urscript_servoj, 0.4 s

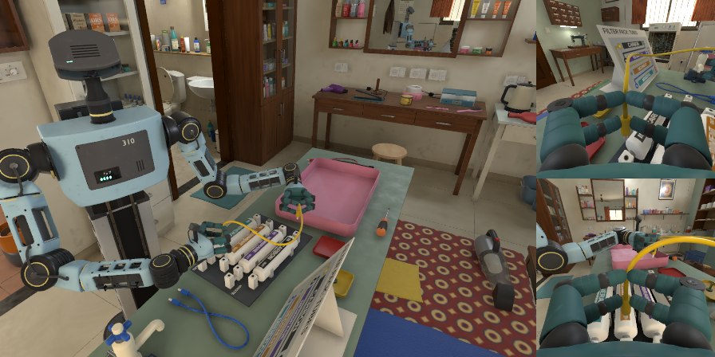R joints 28 8 -54 84 114 -50 6, 370 195 160, -19 98 0, 98 19 -1, 0, tips 19 -6 109, 19 9 109, -19 12 109, -19 -11 109. L joints -2 15 52 92 95 -89 13, 445 436 159, 80 -60 -10, -60 -80 0, 0, tips 19 7 109, 19 -8 108, -19 -12 109, -19 12 108. Torso joints 710. Base. Camera 1044 -182 764, -68 55 -49, 64 77 -1
servoj([0.4872, 0.1464, -0.9482, 1.4626, 1.9836, -0.8659, 0.1075]) # right
rq_move(255) # right
set_thumb([0.019, -0.006, 0.109]) # right
set_index([0.019, 0.009, 0.109]) # right
set_middle([-0.019, 0.012, 0.109]) # right
set_ring([-0.019, -0.011, 0.109]) # right
servoj([-0.0298, 0.2691, 0.9108, 1.6075, 1.6583, -1.5487, 0.2336]) # left
rq_move(255) # left
set_thumb([0.019, 0.007, 0.109]) # left
set_index([0.019, -0.008, 0.108]) # left
set_middle([-0.019, -0.012, 0.109]) # left
set_ring([-0.019, 0.012, 0.108]) # left
set_torso([0.710])
set_base([0.000, 0.000, 0.0000])

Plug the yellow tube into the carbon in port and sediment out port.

servoj([0.4677, 0.1380, -0.9503, 1.3886, 2.0236, -0.8946, -0.0038]) # right
set_thumb([0.019, 0.001, 0.104]) # right
set_index([0.019, 0.000, 0.102]) # right
set_middle([-0.019, 0.002, 0.103]) # right
set_ring([-0.019, -0.001, 0.102]) # right
servoj([-0.0380, 0.2603, 0.9107, 1.5404, 1.6548, -1.5512, 0.1564]) # left
set_thumb([0.019, 0.002, 0.104]) # left
set_index([0.019, 0.000, 0.102]) # left
set_middle([-0.019, -0.003, 0.103]) # left
set_ring([-0.019, 0.003, 0.103]) # left
